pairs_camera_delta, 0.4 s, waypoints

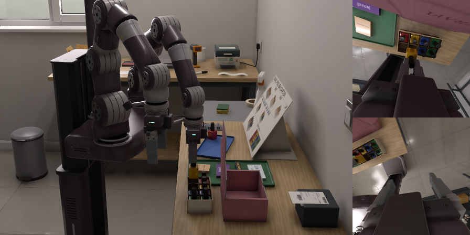R -55 98 1282, 0 94 34, -21 34 -92, 94. L 57 140 1550, 0 93 36, -1 36 -93, 16. Base. Camera 821, -1 -94 -34

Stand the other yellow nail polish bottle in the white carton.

R: position x=+0 y=+0 z=+0 | L: position x=-1 y=+21 z=+2 rotation rx=-0.3 ry=+0.0 rz=+0.0 grip=-16 | base forward=+0 left=+0 turn_left=+0.0
